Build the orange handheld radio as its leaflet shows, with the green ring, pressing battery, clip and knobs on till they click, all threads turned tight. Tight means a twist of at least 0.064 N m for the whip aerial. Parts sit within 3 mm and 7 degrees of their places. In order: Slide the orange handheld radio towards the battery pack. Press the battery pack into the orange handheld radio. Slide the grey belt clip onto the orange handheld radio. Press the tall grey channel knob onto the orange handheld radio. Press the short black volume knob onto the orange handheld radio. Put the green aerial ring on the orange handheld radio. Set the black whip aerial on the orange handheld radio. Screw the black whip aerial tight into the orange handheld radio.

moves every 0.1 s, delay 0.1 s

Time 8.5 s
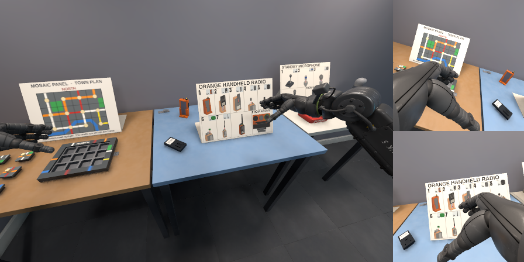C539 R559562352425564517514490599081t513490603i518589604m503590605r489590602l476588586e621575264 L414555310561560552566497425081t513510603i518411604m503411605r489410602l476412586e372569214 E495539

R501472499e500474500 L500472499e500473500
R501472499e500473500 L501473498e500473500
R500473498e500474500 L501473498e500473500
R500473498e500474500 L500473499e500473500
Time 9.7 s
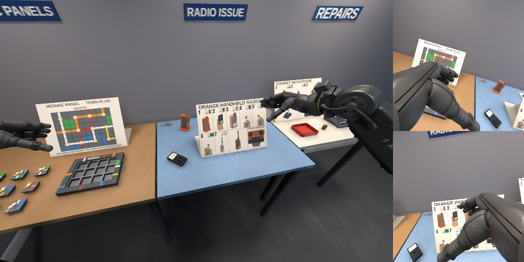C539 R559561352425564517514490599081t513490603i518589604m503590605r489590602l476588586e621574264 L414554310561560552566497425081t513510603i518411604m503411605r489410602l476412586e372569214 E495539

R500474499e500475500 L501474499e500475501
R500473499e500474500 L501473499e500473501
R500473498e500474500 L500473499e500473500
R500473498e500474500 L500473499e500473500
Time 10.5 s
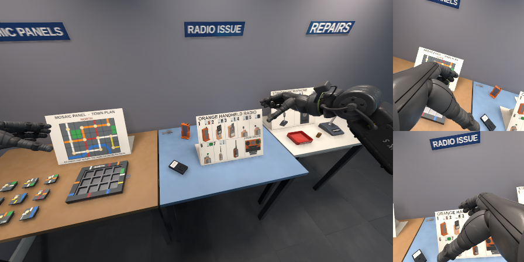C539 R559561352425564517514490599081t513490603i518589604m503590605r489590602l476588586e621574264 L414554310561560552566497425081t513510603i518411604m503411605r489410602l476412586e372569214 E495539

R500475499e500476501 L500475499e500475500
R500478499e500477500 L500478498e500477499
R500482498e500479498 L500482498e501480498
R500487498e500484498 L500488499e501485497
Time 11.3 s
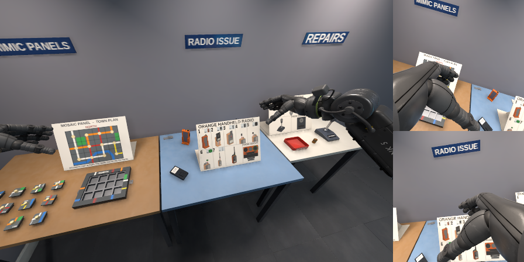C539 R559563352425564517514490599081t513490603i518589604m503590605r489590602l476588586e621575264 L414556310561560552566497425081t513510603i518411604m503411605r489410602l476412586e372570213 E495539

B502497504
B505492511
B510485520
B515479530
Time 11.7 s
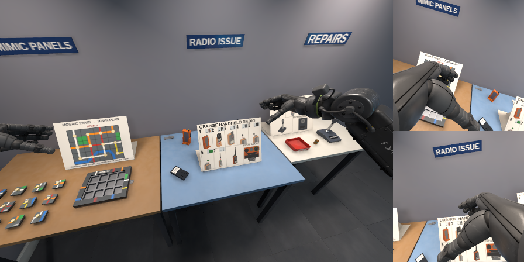C539 R559563352425564517514489599081t513490603i518589604m503590605r489590602l476588586e622575264 L414555310561559552566497425081t513510603i518411604m503411605r489410602l476412586e373570214 E495539

B520473539
L504499502 B524467547
B528462554
B532458561
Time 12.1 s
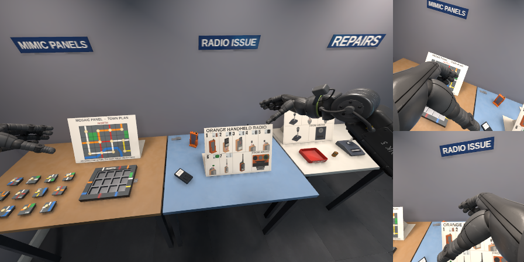C539 R559563352425564517514490599081t513490603i518589604m503590605r489590602l476588586e622575269 L414555310561560552566497425081t513510603i518411604m503411605r489410602l476412586e374570213 E495539

B535454567
B537450572
B540448575
B542447578
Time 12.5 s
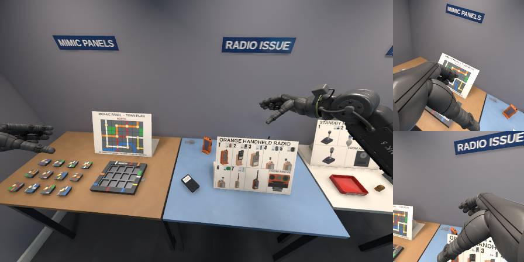C539 R559563352425564517514490599081t513490603i518589604m503590605r489590602l476588586e621575264 L414555310561560552566497425081t513510603i518411604m503411605r489410602l476412586e372570214 E495539

B542446579
B542445580
B542446579
B541447577
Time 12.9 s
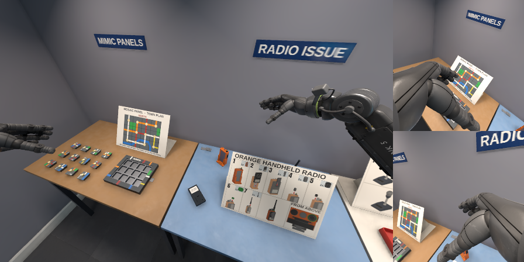C539 R559563352425564517513490599081t513490603i518589604m503590605r489590602l476588586e620575264 L414555310561560552566497425081t513510603i518411604m503411605r489410602l476412586e371570213 E495539

B539449574
B537452570
B534455565
L497500498 B531459559
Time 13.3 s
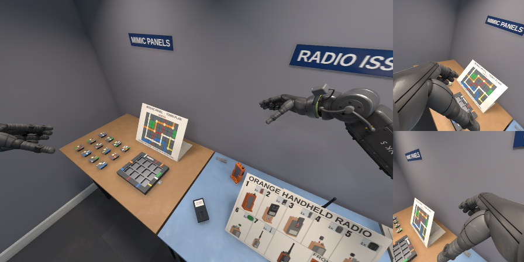C539 R559563352425564517513490599081t513490603i518589604m503590605r489590602l476588586e620575264 L414555310561560552566497425081t513510603i518411604m503411605r489410602l476412586e371570213 E495539

B527464552
B522469545
B518475536
B514481527
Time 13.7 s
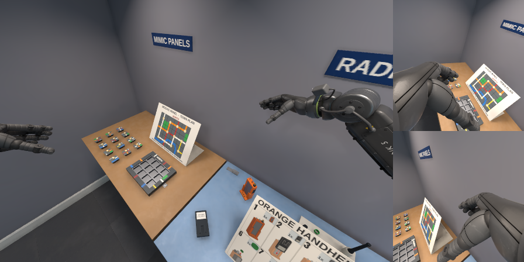C539 R559563352425564517513490599081t513490603i518589604m503590605r489590602l476588586e620575263 L414555310561560552566497425081t513510603i518411604m503411605r489410602l476412586e371570212 E495539

B509487518
B504494509
hold
R498498497
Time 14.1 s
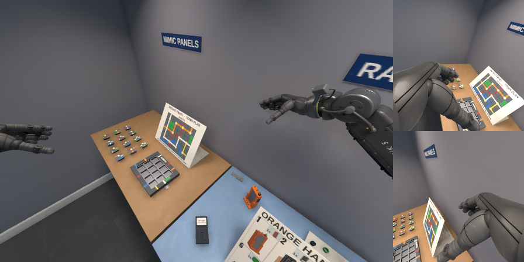C539 R559563352425564517513490599081t513490603i518589604m503590605r489590602l476588586e620575262 L414555310561560552566497425081t513510603i518411604m503411605r489410602l476412586e371570212 E495539

hold
hold
hold
hold
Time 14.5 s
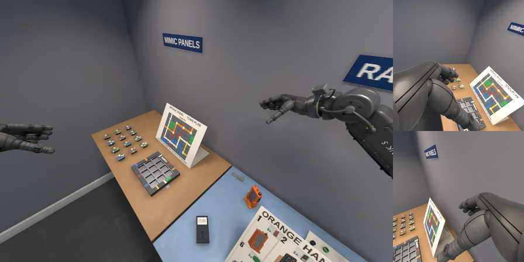C539 R559563352425564517513490599081t513490603i518589604m503590605r489590602l476588586e621575264 L414555310561560552566497425081t513510603i518411604m503411605r489410602l476412586e372570214 E495539

hold
hold
hold
hold
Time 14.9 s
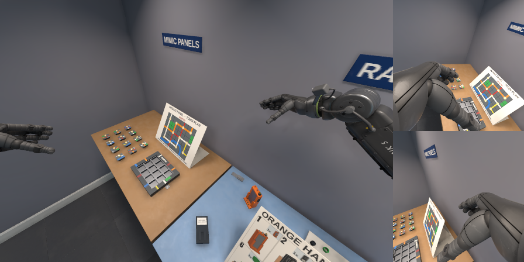C539 R559563352425564517514490599081t513490603i518589604m503590605r489590602l476588586e621575263 L414555310561560552566497425081t513510603i518411604m503411605r489410602l476412586e372570213 E495539

hold
hold
E488505
E462517
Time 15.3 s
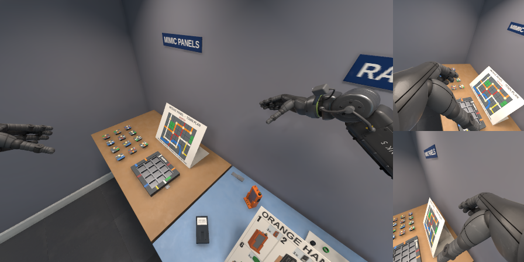C539 R559563352425564517513490599081t513490603i518589604m503590605r489590602l476588586e621575264 L414555310561560552566497425081t513510603i518411604m503411605r489410602l476412586e372570213 E495539

E429533
E400546
E385553
E389551
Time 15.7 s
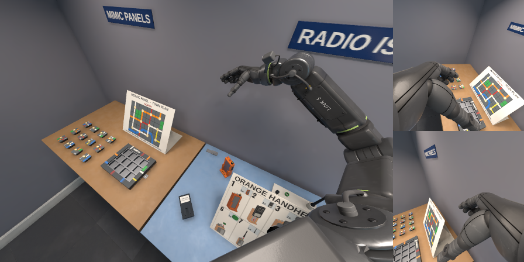C549 R509559367424564488476490596081t513490603i518589604m503590605r489590602l476588586e599571308 L389552274538560571589497455081t513510603i518411604m503411605r489410602l476412586e386566169 E473549

E410541
E444525
hold
hold
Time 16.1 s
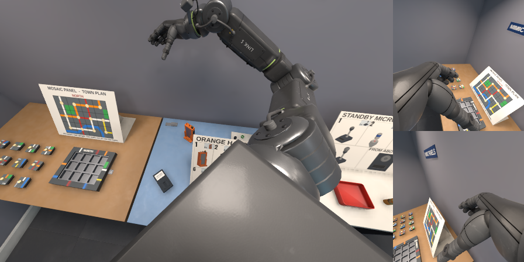C557 R467556366431564466448490585081t513490603i518589604m503590605r489590602l476588586e571569336 L381549241515560579599497484081t513510603i518411604m503411605r489410602l476412586e410563140 E456557

hold
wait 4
Rr500499500
Ri501500500m501500500r500483501l501493503
Ri502500500r501456489l503469505
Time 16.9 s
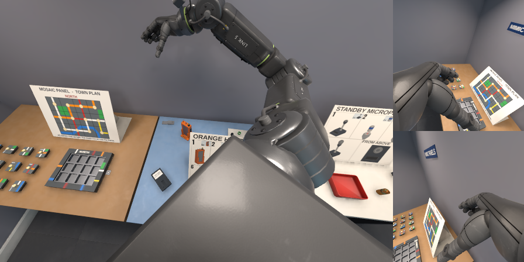C557 R464556365432564464447490584081t513490603i518589604m503590605r489589602l476588586e569568338 L381549239513560579599497486081t513510603i518411604m503411605r489410602l476412586e412563138 E455557

Rm502500500r502448464l506449488
Rr502466456l505455464
Rr501489467l504479461
Rl500498477
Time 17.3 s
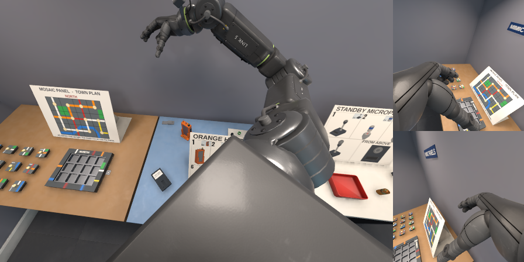C557 R464556365432564464447490584081t513490603i520589604m505590605r492534560l483532558e569568338 L381549239513560579599497486081t513510603i518411604m503411605r489410602l476412586e412563138 E455557

Rl500500495
R501499499499500501500t500502501i500495501m500497500r500500498l500500498
R502495499493503504500t500508501i500489501m500492500
R504493498485505509500t500511501i500486501m500488500
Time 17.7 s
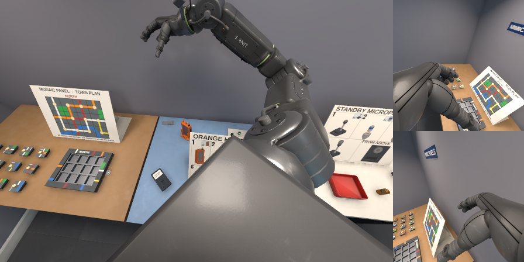C557 R464556365430562463447491585080t513492604i520583605m505586605r491534556l482533551e569568337 L381549239513560579599497486081t513510603i518411604m503411605r489410602l476412586e412563138 E455557

R506498497476508512500t500512500i500488500m500488500
R507508496470510514500t500512500i500489500m500488500
R509518495466511512500t500512500i500495500m500488500
R509526495463511510500t500507500i500496500m500495500e515517484
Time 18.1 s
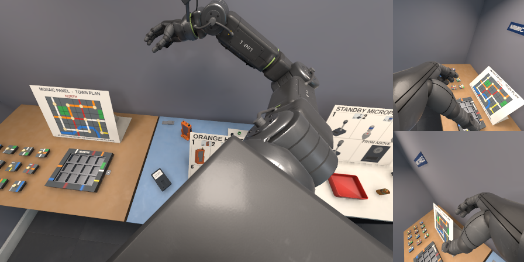C557 R466556364419540456456509589052t513506604i520569606m505572605r491534555l482533550e573569335 L381549239513560579599497486081t513510603i518411604m503411605r489410602l476412586e412563138 E455557

R509531494462511507500t500505500i500497500m500495500e511521484
R509535493462511504500t500507499i500495499m500497499l501500499
R510538493462511500500t500501500i500498500m500498500l501500500
R510539492462510498500t500505500i500497500m500497500l500500499
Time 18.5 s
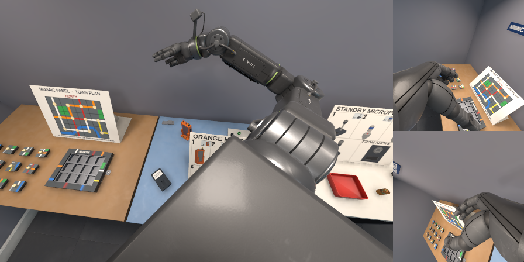C557 R468567362411511456466547582038t513514604i520565605m505566605r491534555l482533550e578576329 L381549239513560579599497486081t513510603i518411604m503411605r489410602l476412586e412563138 E455557

R510539492462510495500t500498500i500501500m500500501l500501500
R510539492462511493500l501500500
R510538492463512491500m500501500l501500500
R510538492464512489500
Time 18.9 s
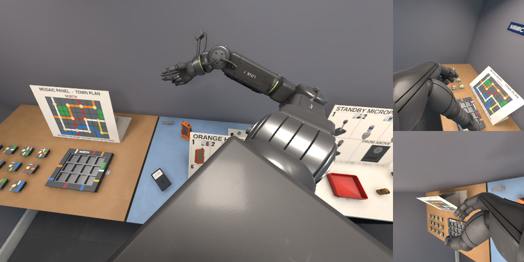C557 R472580360406497467479582554039t513513604i520565605m505565606r491534555l482533550e581579324 L381549239513560579599497486081t513510603i518411604m503411605r489410602l476412586e411563138 E455557

R510537492465512487500
R510536493465513486500
R509535493466514485500
R509533493467515484500
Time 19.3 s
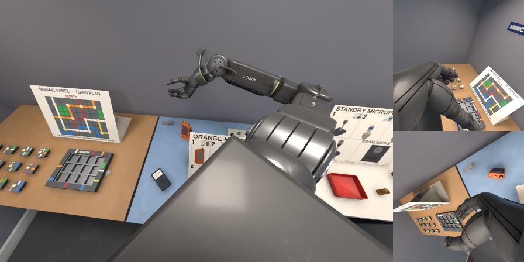C557 R475596358401502485501600509040t513513604i520566605m505565605r491534555l483533550e583576324 L381549239513560579599497486081t513510603i518411604m503411605r489410602l476412586e411563138 E455557

R509531493468516484500
R509530494468517483500
R508529494469518483500
R508527495470519482500
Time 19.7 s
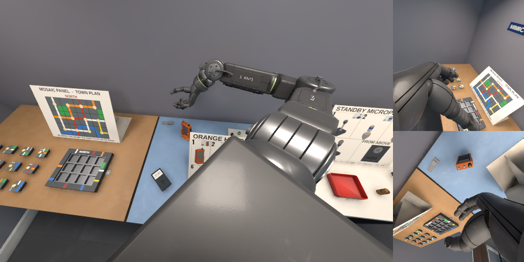C557 R477606357401517500516595472040t513513604i520566605m505565605r491534555l483533550e582573326 L381549239513560579599497486081t513510603i518411604m503411605r489410602l476412586e411563138 E455557

R507526495470520482500
R507525495471521482500
R506524496472522483500
R506523496473523483500
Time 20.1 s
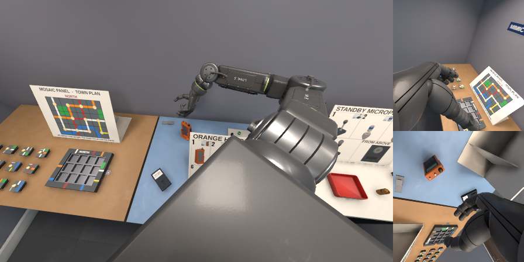C557 R480617356409540514523573435040t513513604i520566605m505566605r491534555l483533550e579574329 L381549239513560579599497486081t513510603i518411604m503411605r489410602l476412586e411563138 E455557

R505521497473525483500
R505520497474526483500
R505520498475527484500
R504519499476528485500
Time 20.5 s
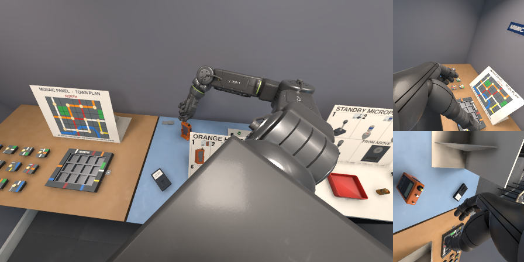C557 R482625355426563522510543410040t513513604i520566605m505566605r491534555l483533550e574579330 L381549239513560579599497486081t513510603i518411604m503411605r489410602l476412586e412563138 E455557

R504518500477529485500
R504517500478530486500
R504517501479531486500
R504517502480532487500
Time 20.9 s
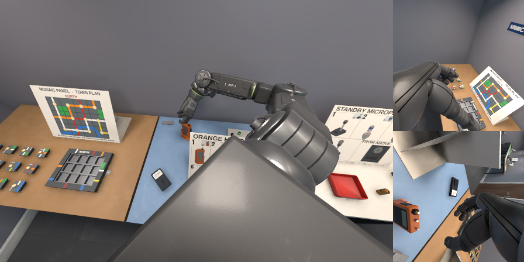C557 R484633356448582524481516403040t513513604i520566605m505566605r491534555l483533550e571582330 L381549239513560579599497486081t513510603i518411604m503411605r489410602l476412586e412563138 E455557

R503518503482532488500
R503520504484530489500
R504525508490521492500
R505528511
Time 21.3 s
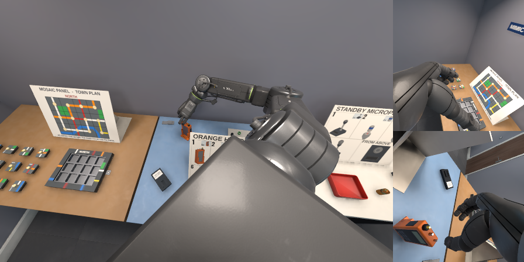C557 R486640357469593520447501415040t513513604i520566605m505566605r491534555l483533550e570584330 L381549239513560579599497486081t513510603i518411604m503411605r489410602l476412586e412563138 E455557

R504522508499503499500
hold
hold
hold
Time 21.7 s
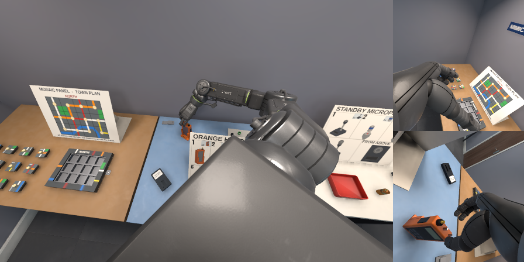C557 R487647360472594519442500418040t513513604i520566605m505565605r491534555l483533550e567588329 L381549239513560579599497486081t513510603i518411604m503411605r489410602l476412586e412563138 E455557

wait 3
R501499500
hold
hold
R501506500
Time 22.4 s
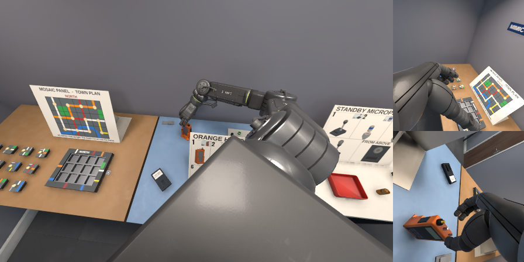C557 R487647360472594520442500418040t513513604i520566605m505566605r491534555l483533550e568588329 L381549239513560579599497486081t513510603i518411604m503411605r489410602l476412586e412563138 E455557

R500513500500501500500
R499518500
R499518500
R500516500
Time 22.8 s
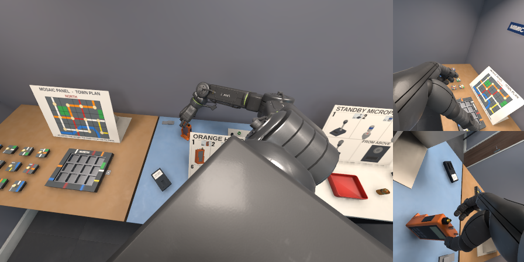C557 R487652360472594520442500419040t513513604i520566605m505566605r491534555l483533550e566589329 L381549239513560579599497486081t513510603i518411604m503411605r489410602l476412586e412563138 E455557

R501513500
R501508499
hold
hold
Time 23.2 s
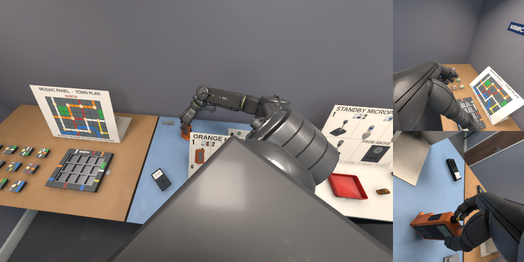C557 R487656360472594520442500419040t513513604i520566605m505565605r491534555l483533550e565592328 L381549239513560579599497486081t513510603i518411604m503411605r489410602l476412586e412563138 E455557

hold
Rt500503500i500498500m500497500
Rt500505500i500495500m500495500
Rm500495500
Rt500504500i500496500m500495500
Rt500504500i500496500m500495500
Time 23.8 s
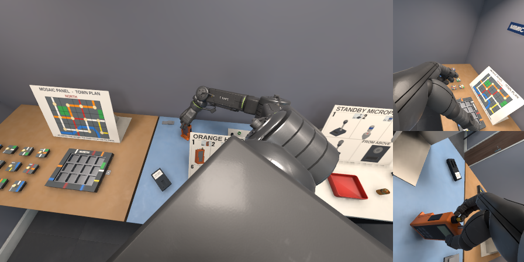C557 R487656360472594520442500419032t513516604i520562605m505561605r491534555l483533550e565592328 L381549239513560579599497486081t513510603i518411604m503411605r489410602l476412586e412563138 E455557

Ri500496500m500495500
Rt500503500i500496500m500495500
Rt500503500i500496500m500495500
Rt500503500i500496500m500495500
